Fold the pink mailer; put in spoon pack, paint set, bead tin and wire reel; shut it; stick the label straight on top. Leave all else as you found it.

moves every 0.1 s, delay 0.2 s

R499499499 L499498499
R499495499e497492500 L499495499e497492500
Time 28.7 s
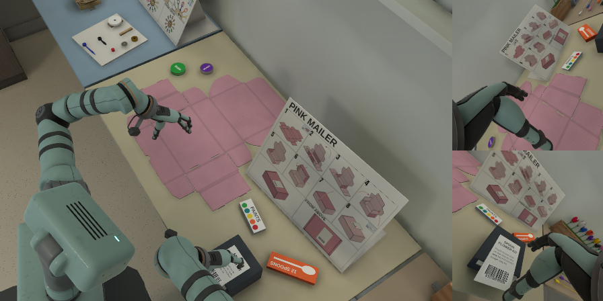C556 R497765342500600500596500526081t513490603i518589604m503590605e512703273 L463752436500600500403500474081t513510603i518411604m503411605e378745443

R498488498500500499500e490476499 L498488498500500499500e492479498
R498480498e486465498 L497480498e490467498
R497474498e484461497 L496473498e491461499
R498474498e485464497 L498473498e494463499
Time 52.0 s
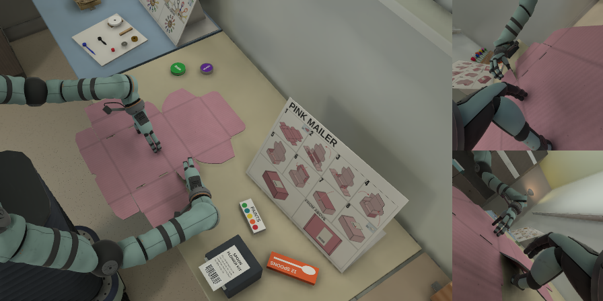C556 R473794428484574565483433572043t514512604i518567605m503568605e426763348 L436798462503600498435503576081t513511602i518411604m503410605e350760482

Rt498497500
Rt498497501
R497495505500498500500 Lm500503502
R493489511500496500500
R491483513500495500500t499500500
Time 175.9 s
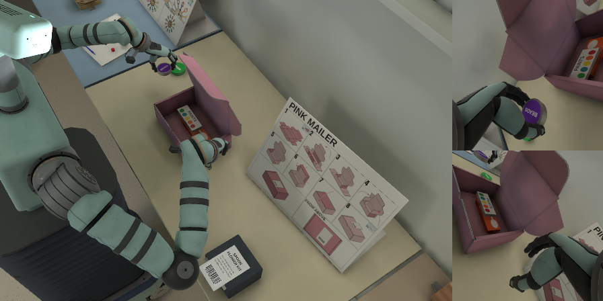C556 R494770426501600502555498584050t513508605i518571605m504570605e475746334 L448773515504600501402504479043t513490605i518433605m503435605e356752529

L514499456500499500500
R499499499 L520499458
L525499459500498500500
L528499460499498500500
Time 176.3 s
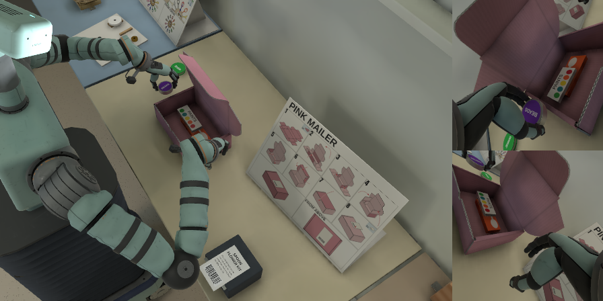C556 R494770426501600502555498584050t513508605i518571605m504570605e475746334 L453773496504600501403504477043t513490605i518433605m503435605e370756523

L529498461499498500500
L528498461500498500500
L528499461500498499500
L527503465500498499500
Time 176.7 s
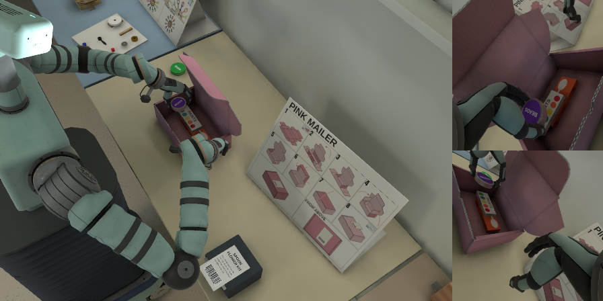C556 R494770426501600501555498584050t513508605i518571605m504570605e475746334 L467774478503600501404503474043t513490605i518433605m503435605e389758511

L523513475
L519524487500499499500
L514531497
L510532503
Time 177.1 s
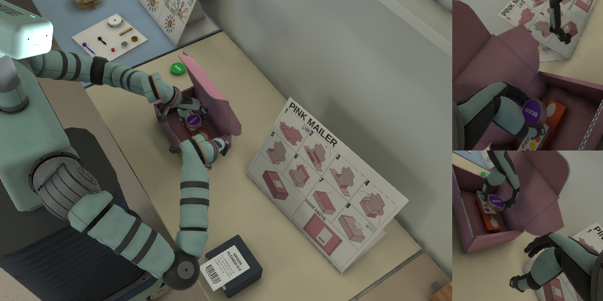C556 R494770426501600502555498584050t513508605i518571605m504570605e475746334 L478778464503600502404503471043t513490605i518433605m503435605e399758501

L505525504
L500515502t501474494i499516497m501510498
L498506501t500491499i500506499m500503499
L498501501t500501500i500499500m500499500
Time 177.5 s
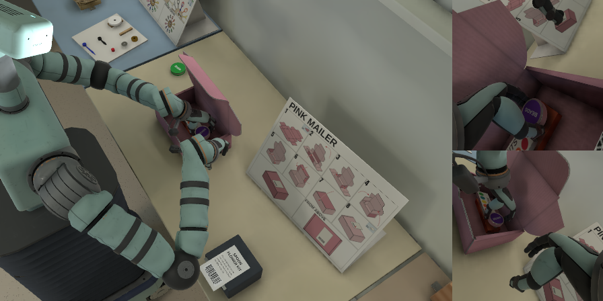C556 R494770426501600502555498584050t513508605i518571605m504570605e475746334 L483791465503600502404503471043t513490605i518433605m503435605e398760500

Lt500501500
Lt500501500i500498500m500498500
Lt500501500i500498500m500498500
Lt500505500i500494500m500494500
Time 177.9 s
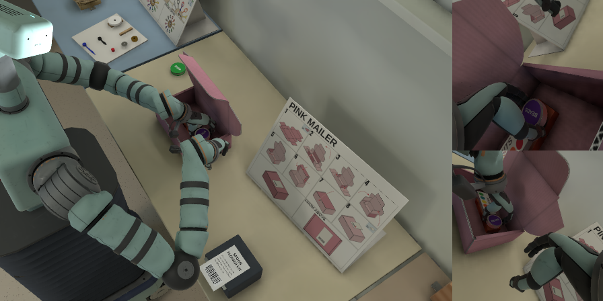C556 R494770426501600502555498584050t513508605i518571605m504570605e475746334 L482792465503600501404504471048t513492605i518431605m503433605e398760500

Lt500508500i500491500m500491500
Lt500506500i500493500
Lt500502500i500498500
hold
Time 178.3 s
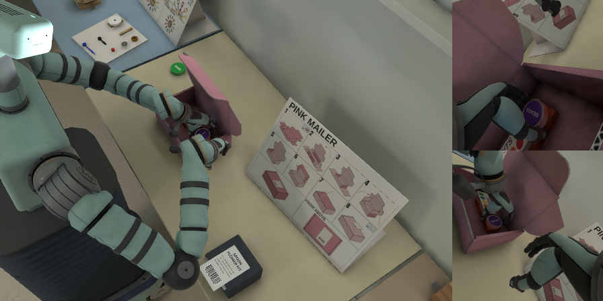C556 R494770426501600502555498584050t513508605i518571605m504570605e475746334 L482792465504600501404504471060t513498605i518424605m503426605e397760500

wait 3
R498498501
L498498501
R498499501
hold
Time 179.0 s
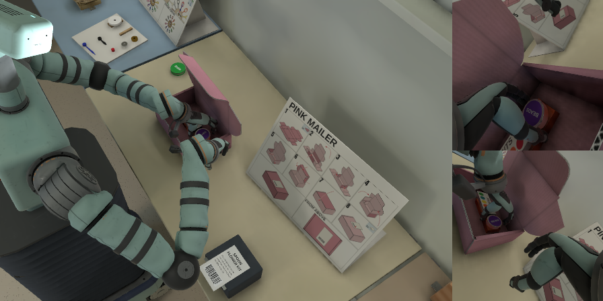C556 R494770426501600502555498584050t513508605i518571605m504570605e475746335 L482792465504600501404504471062t513498605i518424605m503424605e397760500

hold
L492478498
L484458496e503496504
L478457499e500497506
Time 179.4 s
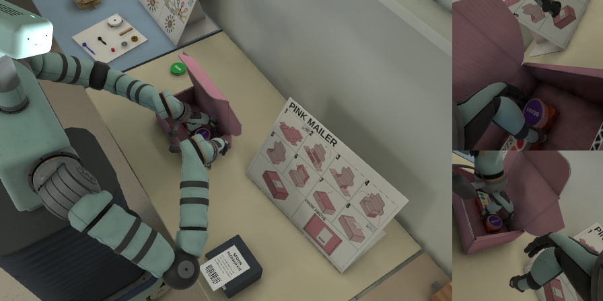C556 R494770426501600502555498584050t513508605i518571605m504570605e475746335 L482791465503600502404504471062t513498605i518424605m503424605e397760500

L473464505e494500508
L471476519500501501500
L471487532499502501500
L470493540499502501500
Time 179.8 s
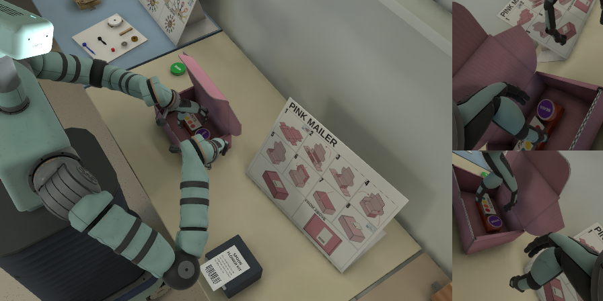C556 R494770426501600502555498584050t513508605i518571605m504570605e475746335 L471773468504600501404504472062t513498605i518424605m503424605e394760505

L470496544500502501500
L471497544500502501500
L471497544500502501500
L471497544500502501500
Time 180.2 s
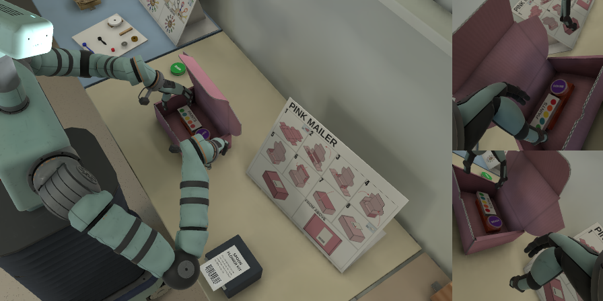C556 R494770426501600502555498584050t513508605i518571605m504570605e475746335 L459772484503600500403503475062t513498605i518424605m503424605e377759518

L473498543500502501500
L479500543501502501500
L486503544t500503500i500496500m500497500
L494506544500501500500t500506500i500493500m500493500
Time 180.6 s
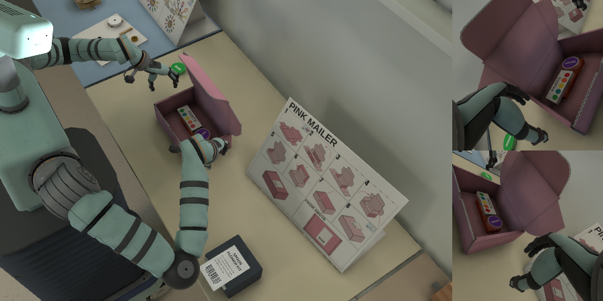C556 R494770426501600502555498584050t513508605i518571605m504570605e475746335 L448771503502600500402502478062t513498605i518424605m503424605e359755527

L501509543t500506500
L508512543
L514515544501500499500e507503497
L518516544e514504496
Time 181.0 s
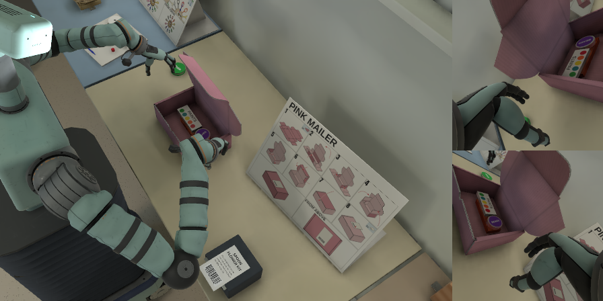C556 R494770426501600502555498584050t513508605i518571605m504570605e475746335 L446775523502600500402502479074t513504605i518417605m503417605e352752529

L518518541
L514525532
L510529522
L505519510
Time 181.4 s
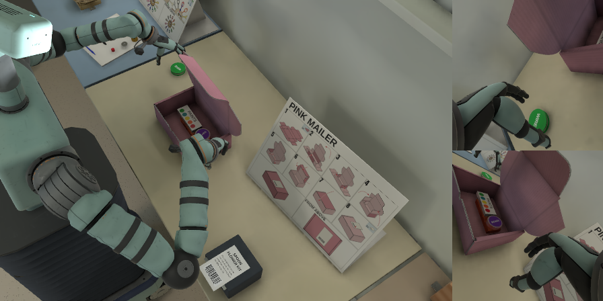C556 R494770426501600502555498584050t513508605i518571605m504570605e475746335 L454783542503600500402503480076t513505605i518417605m503417605e358753528

L501505501
hold
hold
hold
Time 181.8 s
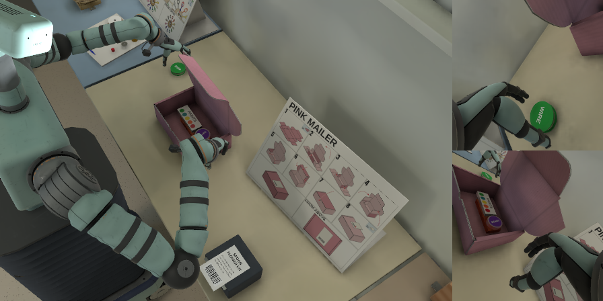C556 R494770426501600502555498584050t513508605i518571605m504570605e475746335 L456791546503600500402503480076t513505605i518417605m503417605e360755527

hold
L500499499
hold
L500498499
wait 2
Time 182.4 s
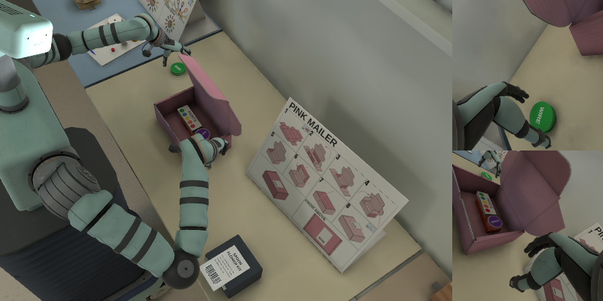C556 R494770426501600502555498584050t513508605i518571605m504570605e475746335 L456791546503600501402503480076t513505605i518417605m503417605e360755527

L500506499
L500514498
L499516498
L499513499
L499507500
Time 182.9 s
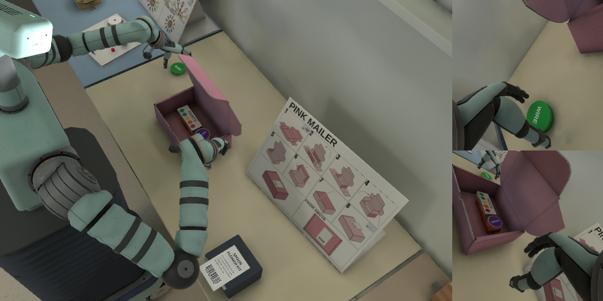C556 R494770426501600502555498584050t513508605i518571605m504570605e475746335 L456795546503600500402503480076t513505605i518417605m503417605e361757525

hold
hold
Lt500498500i500503500m500503500
Lt500492500i500509500m500508500
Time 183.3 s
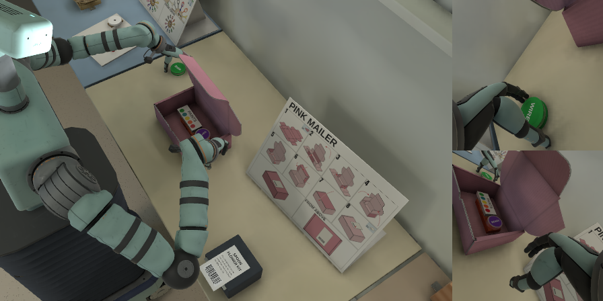C556 R494770426501600502555498584050t513508605i518571605m504570605e475746335 L456798546503600500402503480076t513505605i518417605m503417605e361757524

Lt500489500i500512500m500512500
Lt500489500i500512500m500512500
Lt500490500i500505500m500505500
Lt500496500i500504500m500505500
L499499499t500496500i500504500m500502500
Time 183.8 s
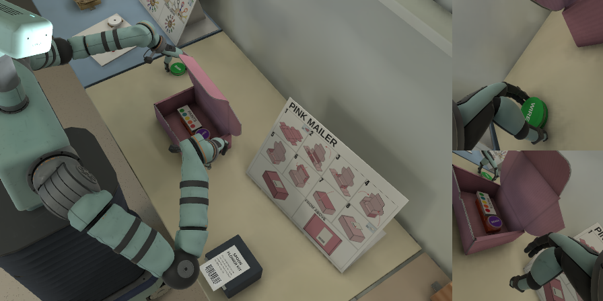C556 R494770426501600502555498584050t513508605i518571605m504570605e475746335 L456798546503600501402503480053t513494605i518429605m503429605e361757524

Lt501485499i499512499m501506499
Lt502472495i499520497m501509498
Lt503469493i499520496m500509497
Li499520496m500511498
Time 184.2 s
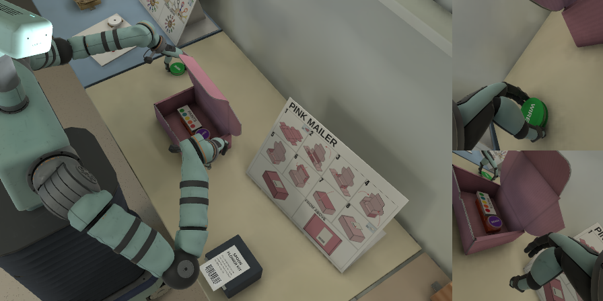C556 R494770426501600502555498584050t513508605i518571605m504570605e475746335 L456798546503600501402503480048t512492605i518432605m503432605e361757524

Lt502475495i499517497m500510498
Lt501481497i500514498m501507499
Lt501486499i500510499m501506500
Lt501490499i500508499m500504499
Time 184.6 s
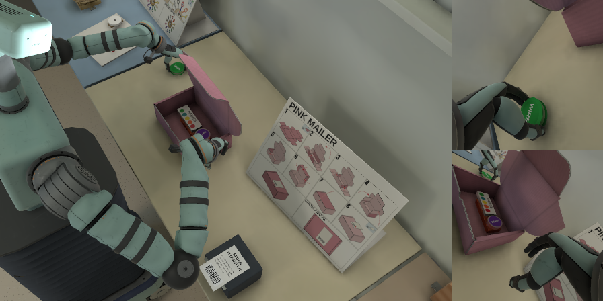C556 R494770426501600502555498584050t513508605i518571605m504570605e475746335 L456798546503600501402503480046t513490604i517433605m503432605e361757524

L499495499t501494500i500505500m500503500
L498480497t501495500i500504500m500502500
L498464493
L495463484t500491500i499506500
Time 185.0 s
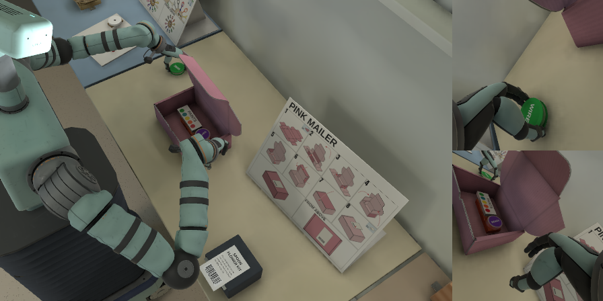C556 R494770426501600502555498584050t513508605i518571605m504570605e475746335 L456797545503600501402503479047t513492604i518432605m503433605e360756525

L493470475t501487499i499508499m500503499
L491478465t501486499i499509499m500504499
L489483458t501486499
L488486454t501487499e495508495
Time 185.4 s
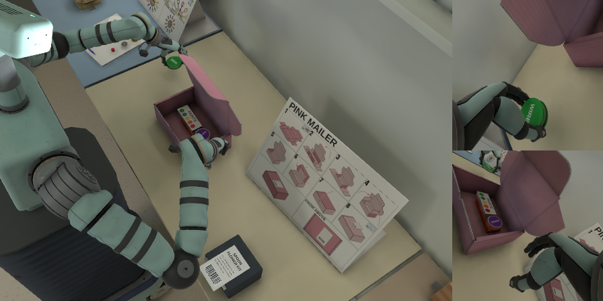C556 R494770426501600502555498584050t513508605i518571605m504570605e475746335 L454782537503600501402503479047t513492605i518432605m503433605e357754528

L488488453
L492489454
L497490456499499500500t501488499i500508499
L504491457
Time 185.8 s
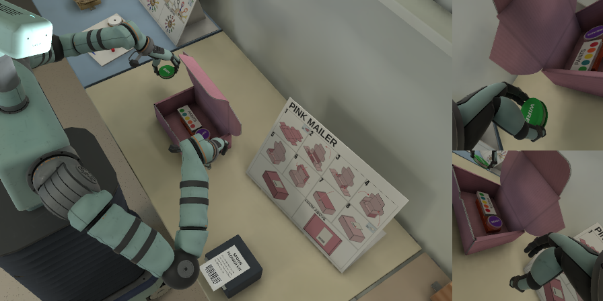C556 R494770426501600502555498584050t513508605i518571605m504570605e475746335 L449777517503600501402503479047t513492605i518433605m503433605e356756526

L510493458500499500500t500489499i500507499
L517495460500498500500
L523496461500497500500m500503499
L527497462499497500500
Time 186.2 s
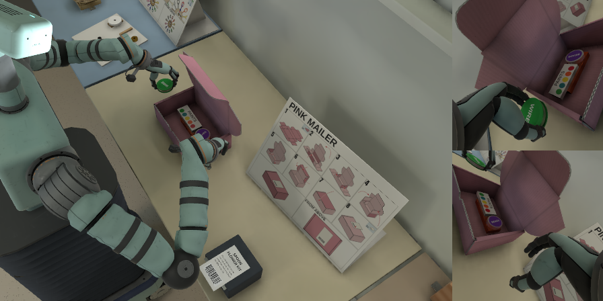C556 R494770426501600501555498584050t513508605i518571605m504570605e475746335 L452774499504600501403504477047t513492604i518433605m503433605e368759521

L529500464499497500500
L527508472500497500500
L524517482
L518525493
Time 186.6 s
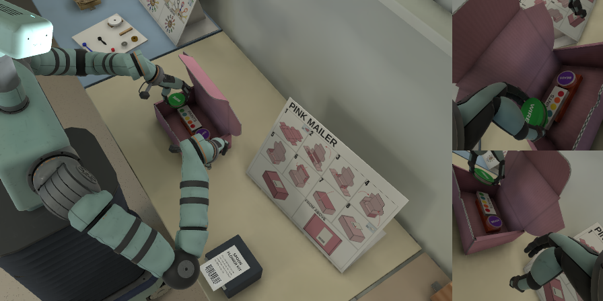C556 R494770426501600502555498584050t513508605i518571605m504570605e475746335 L465775482503600501404503472047t513492604i518433605m503433605e385761511

L512528501500500499500
L505523504
L500514503t501492500i499505500m500502500
L499506501t500497500i500502500m500501500
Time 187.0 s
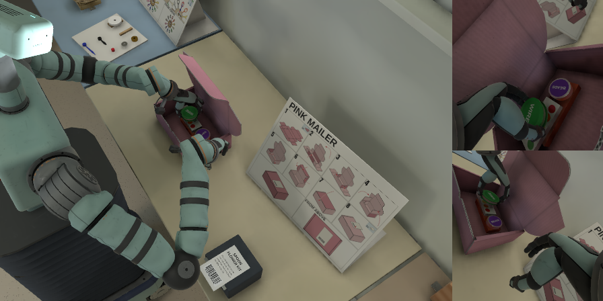C556 R494770426501600502555498584050t513508605i518571605m504570605e475746335 L473786480503600501404503471047t513492604i518432605m503433605e386763508

Lt500501500i500499500m500499500
Lt500501500i500499500m500499500
Lt500502500i500498500m500498500
Lt500502500i500498500m500497500
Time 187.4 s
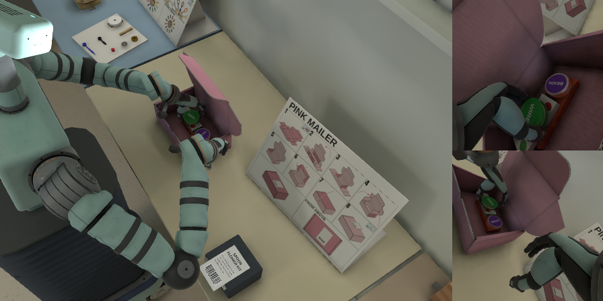C556 R494770426501600502555498584050t513508605i518571605m504570605e475746335 L473789480503600501404503471049t512493604i518431605m503432605e385763508

Lt500506500i500493500m500493500
Lt500508500i500490500m500490500
hold
Lt500503500
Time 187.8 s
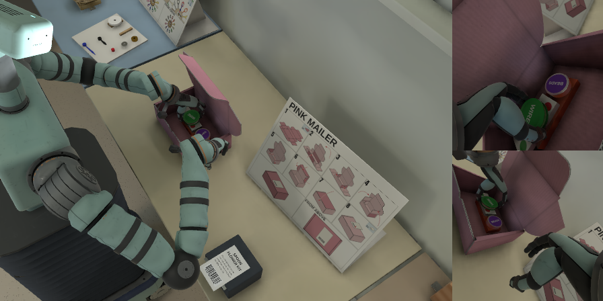C556 R494770426501600502555498584050t513508605i518571605m504570605e475746335 L473789480503600501404503471058t512497604i518427605m503427605e385763508

Lm501498500
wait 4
L498499501
hold
hold
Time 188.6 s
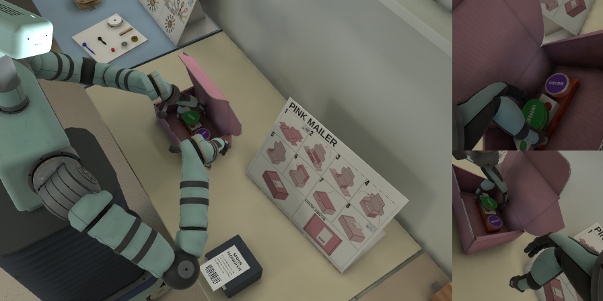C556 R494770426501600502555498584050t513508605i518571605m504570605e475746335 L473789480503600501404503471069t512502604i518420605m504421605e385764508

hold
R505489503505503505500t500505500i500495500m499495500 L491479498
R510481506510507509500 L483460496t500497500i500503500m500503500
R512479507511508511500 L477458500498499499500t500492500i500508500m500509500
